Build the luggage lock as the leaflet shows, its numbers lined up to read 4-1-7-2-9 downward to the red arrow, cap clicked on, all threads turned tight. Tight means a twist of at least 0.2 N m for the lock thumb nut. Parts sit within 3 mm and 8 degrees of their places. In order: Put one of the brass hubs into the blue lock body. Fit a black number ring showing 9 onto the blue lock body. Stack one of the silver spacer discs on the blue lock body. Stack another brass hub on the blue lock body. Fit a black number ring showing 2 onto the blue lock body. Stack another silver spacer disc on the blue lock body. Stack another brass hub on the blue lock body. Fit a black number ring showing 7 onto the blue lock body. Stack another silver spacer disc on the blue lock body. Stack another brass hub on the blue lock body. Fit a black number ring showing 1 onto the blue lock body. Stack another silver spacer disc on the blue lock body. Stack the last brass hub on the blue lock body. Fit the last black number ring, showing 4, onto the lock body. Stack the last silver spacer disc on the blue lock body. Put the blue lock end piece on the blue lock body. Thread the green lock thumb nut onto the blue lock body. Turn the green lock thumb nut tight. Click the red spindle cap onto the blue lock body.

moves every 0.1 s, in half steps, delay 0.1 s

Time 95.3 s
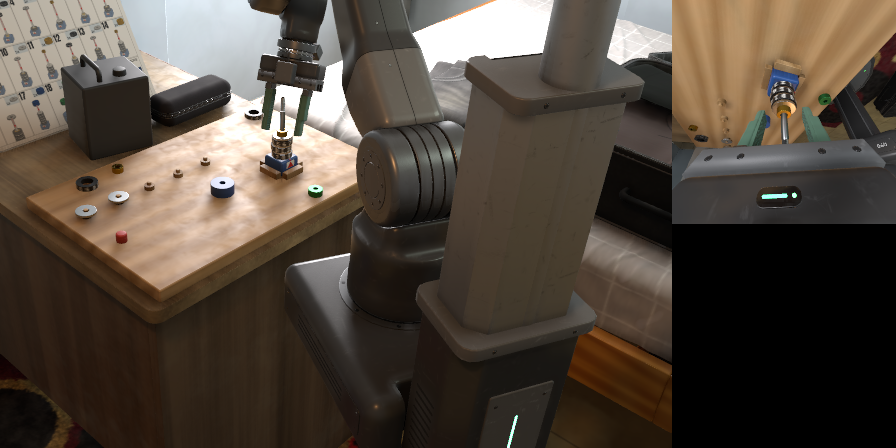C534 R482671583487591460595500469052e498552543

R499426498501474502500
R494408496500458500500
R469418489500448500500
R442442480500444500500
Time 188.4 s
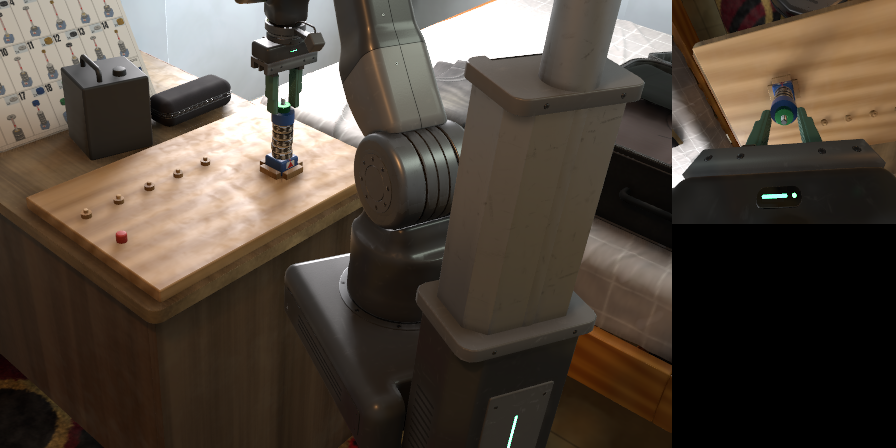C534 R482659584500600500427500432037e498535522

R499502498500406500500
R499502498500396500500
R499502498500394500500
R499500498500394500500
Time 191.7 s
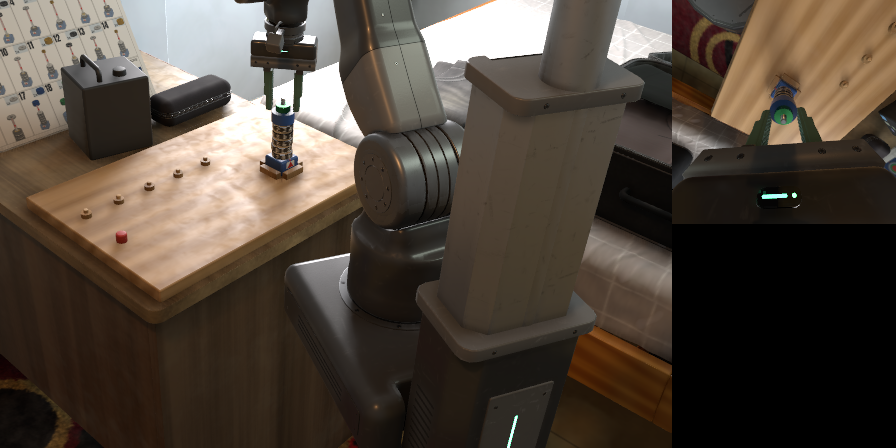C534 R482659584500600500400500505037e498535523

hold
R501500497
hold
hold
hold
R500502500500500500463
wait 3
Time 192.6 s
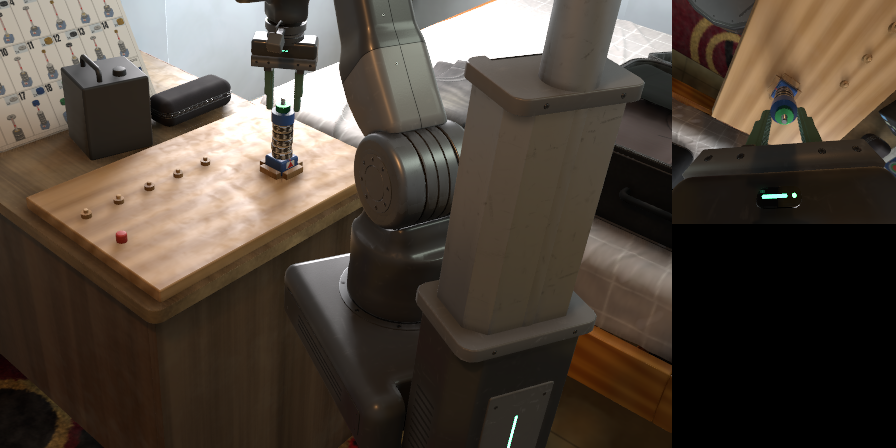C534 R483659584500600500400500505037e498535523

hold
hold
hold
hold
R501502497500524500500
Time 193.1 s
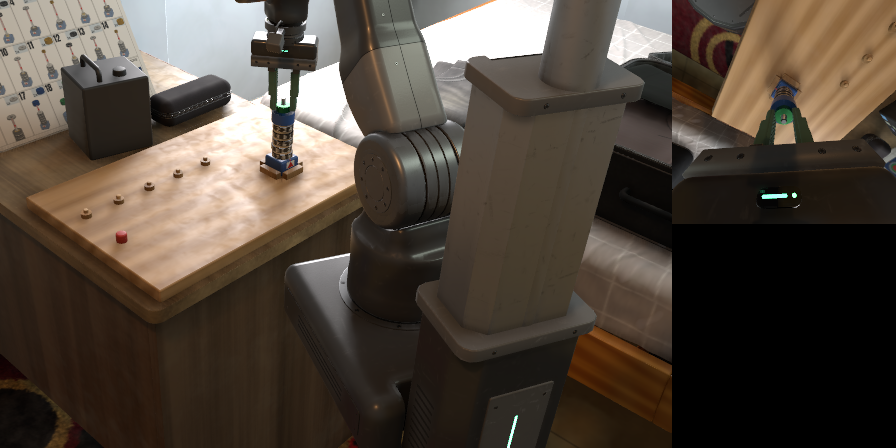C534 R482659585500600500400500505023e498535523

R501502497500568500500
R501502497500598500500
R499502498500608500500
R499502498502610499500
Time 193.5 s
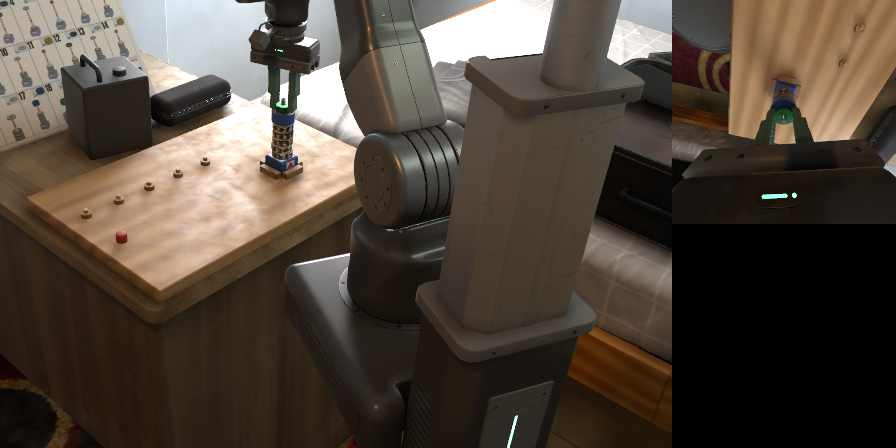C534 R483659584500600500411500546023e498535522

R499502498502610499500
R499502498500608500500
R500502500500608500500
R500502500500610500500
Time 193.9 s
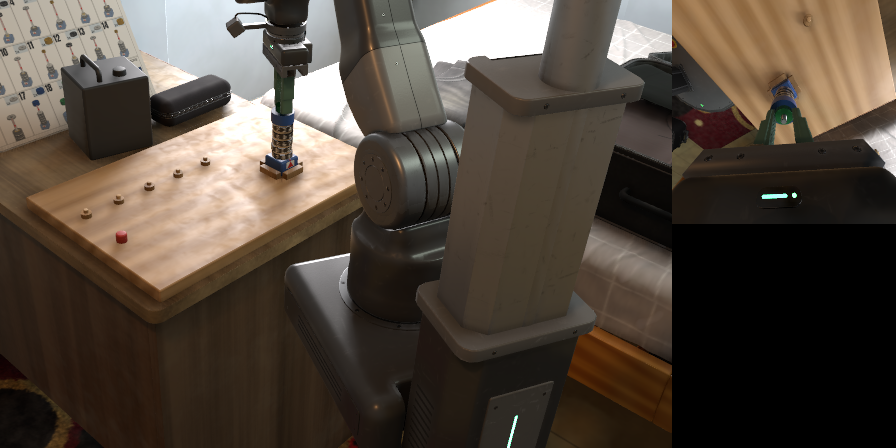C534 R482659584500600500473500596023e498535522

R499500498502610499500
R499500498502610499500
R500502500500610500500
R500502500500610500500
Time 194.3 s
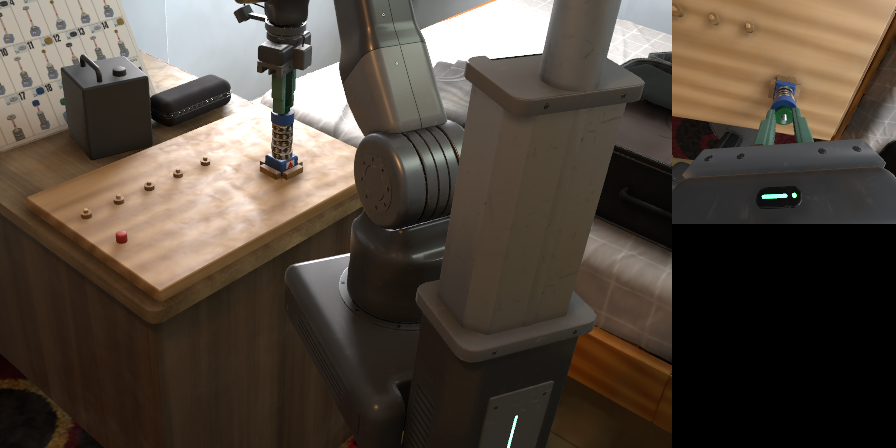C534 R482659584500600500551500586023e498535522

R502500499500608500500
R502502499502608499500
R502500499499610498500
R500500500499610498500
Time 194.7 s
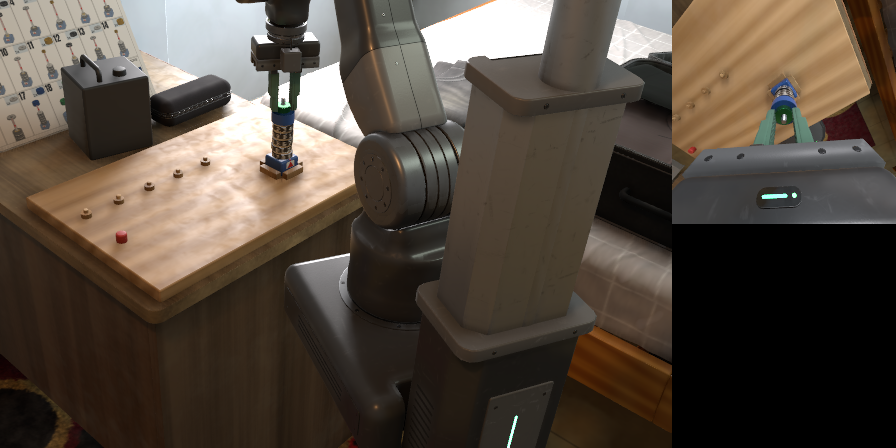C534 R482659584499600500598501522023e498535522

R500502500499610498500
R501502497501594497500
R501502497502568499500
R501500497500548500500
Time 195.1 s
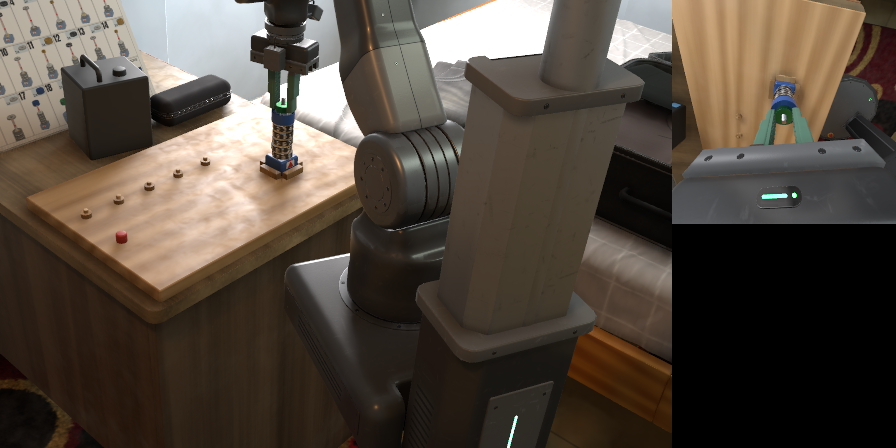C534 R482659584500600500586500449024e498535522

R502500499500540500500
R502500499500540500500
R501502497500540500500
R499502498500540500500
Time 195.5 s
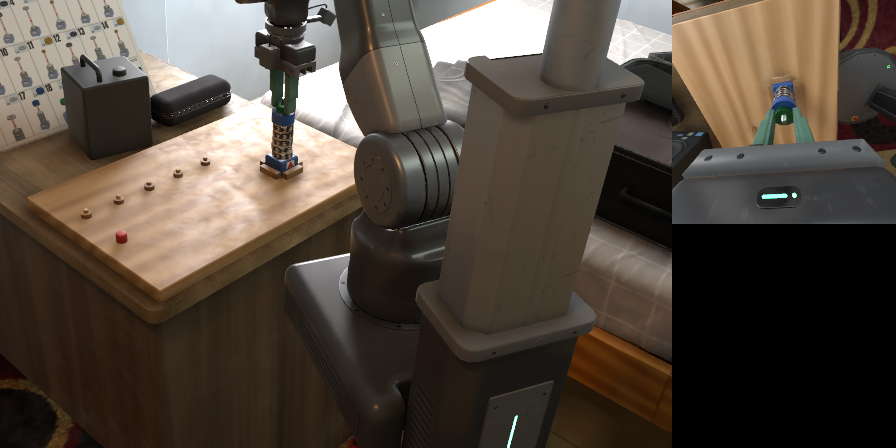C534 R483659584500600500566500425025e498535522

R499502498500538500500
R499502498500538500500
R501500497500538500500
R501500497500530500500
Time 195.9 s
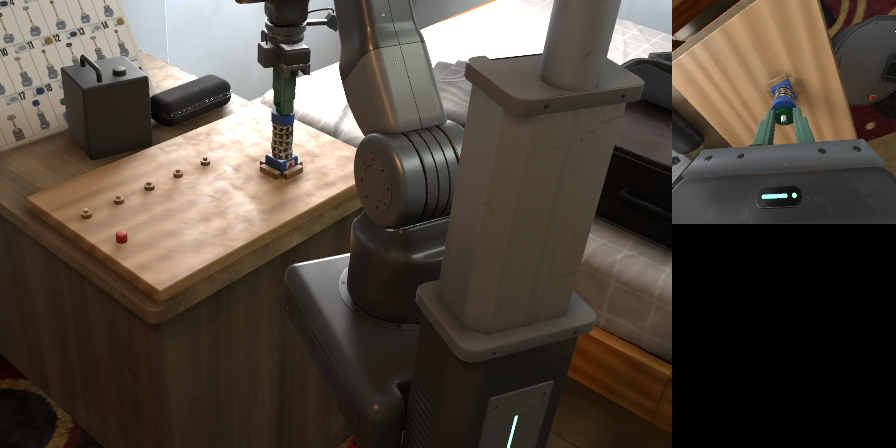C534 R482659584500600500542500409025e498535523

hold
R499502498500504500500
hold
hold
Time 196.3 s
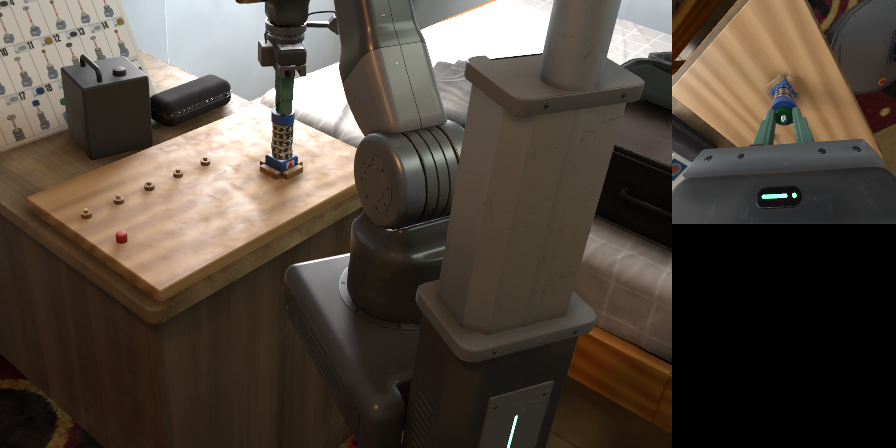C534 R483659584500600500529500404024e498535522

R499502498500500500514
hold
hold
hold
R502500499
